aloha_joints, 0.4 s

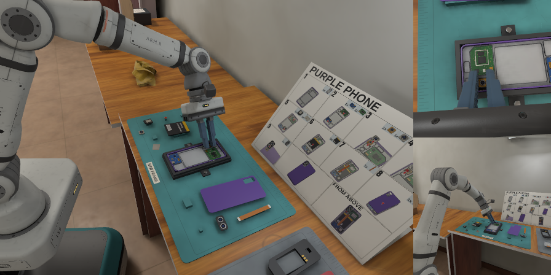R joints -22 23 94 -36 67 106, 604 88 29, 20 -51 -84, -93 -37 0, 10. Torso joints 280. Base. Camera 529 -441 513, 9 75 -66, 100 -7 6
[-0.385, 0.407, 1.646, -0.635, 1.177, 1.854, 0.10, 0.280, 0.000, 0.000, 0.000]

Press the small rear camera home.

[-0.385, 0.405, 1.643, -0.634, 1.181, 1.852, 0.09, 0.280, 0.000, 0.000, 0.000]
